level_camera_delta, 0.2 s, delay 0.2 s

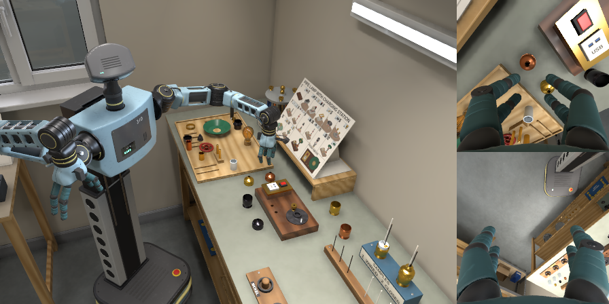R -422 751 793, 0 100 0, 51 0 86, 112, tips 19 -66 131, 19 66 131, -19 66 131, -19 -66 131. L 176 1044 1368, 1 100 0, -37 0 -93, 38, tips 18 27 131, 19 -27 131, -19 -27 131, -19 27 131. Base. Camera 1175, 0 59 80, 100 0 0

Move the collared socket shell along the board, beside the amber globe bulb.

R500500500 L462487634500503501501t500499500i500500500m500500500r500500500 B500500500
